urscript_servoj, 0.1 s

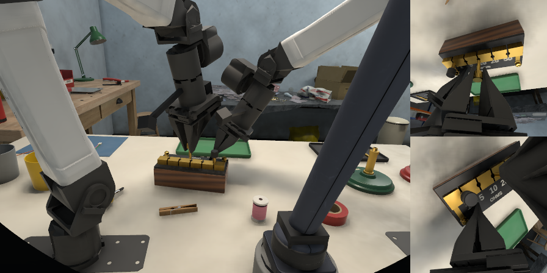R joints 49 19 106 29 75 78, 278 86 60, 8 50 -86, 40 78 49, 0. L joints 40 -13 121 53 89 -2, 251 141 95, 24 -21 -95, 67 74 0, 15. Camera -230 129 294, 94 -5 -34, -4 -100 2
servoj([0.8598, 0.3269, 1.8416, 0.5064, 1.3037, 1.3560]) # right
rq_move(255) # right
servoj([0.6949, -0.2200, 2.1162, 0.9250, 1.5601, -0.0422]) # left
rq_move(205) # left

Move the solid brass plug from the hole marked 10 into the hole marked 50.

servoj([0.6504, -0.2444, 2.1175, 0.9505, 1.5492, -0.0765]) # left
rq_move(239) # left
